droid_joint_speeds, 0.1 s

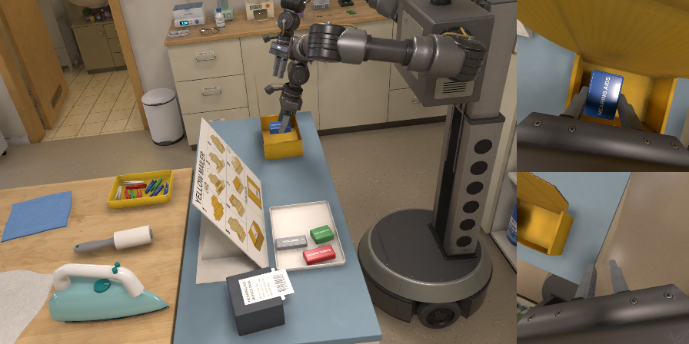R joints 111 48 -111 108 -62 3 -65, 569 -288 164, 29 20 -94, 59 -81 1, 25. L joints 104 1 -114 92 -67 -7 3, 579 26 98, 35 1 -94, 4 -100 0, 51. Torso joints 710. Base. Camera 601 1461 882, 5 -83 -56, -99 2 -11

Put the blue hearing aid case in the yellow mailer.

[-0.01, -0.01, 0.00, -0.02, 0.00, 0.00, -0.01, 0.78, -0.26, -0.03, -0.11, 0.01, 0.10, -0.26, 0.04, 0.63, 0.001, 0.000, 0.000, 0.00]
